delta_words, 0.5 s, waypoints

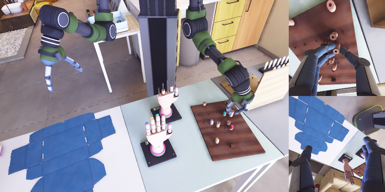R -377 439 576, 0 100 1, 57 0 82, 126, tips 0 -75 146, 12 74 147, -12 74 147. L 387 742 582, -12 99 4, 95 12 -28, 9, tips 0 15 146, 12 -12 147, -12 -11 147. Base. Camera 792, -7 71 70, 100 10 0

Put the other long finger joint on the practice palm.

R right 0 L left 13 up 42 away 1 cw 2 close 9t500489495i500507497m500508496 B500500500
